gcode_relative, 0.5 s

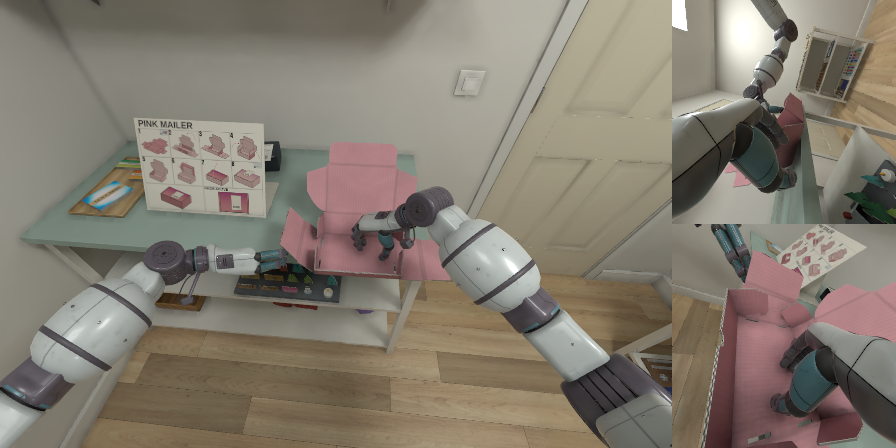R 694 -44 823, 0 0 -100, 49 87 0, 51, tips 22 22 153, 30 92 154, 6 94 154. L 619 234 845, 67 -44 -60, 20 88 -42, 47, tips 21 -24 153, 30 -92 154, 6 -91 154. Base. Head 6 47. Camera 168 8 1484, 68 7 -73, 10 -99 0

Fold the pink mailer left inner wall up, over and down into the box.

T1 G91 G1 X0.0 Y0.0 Z0.0 A0.0 B0.0 C0.0 S54.4
T1 M100 (index) -0.3 1.1 0.0
T2 G91 G1 X4.2 Y-57.4 Z36.4 A-15.6 B17.3 C-9.7 S48.8
T2 M100 (index) 0.0 -1.1 0.0
T2 M100 (middle) -0.1 -1.1 0.8
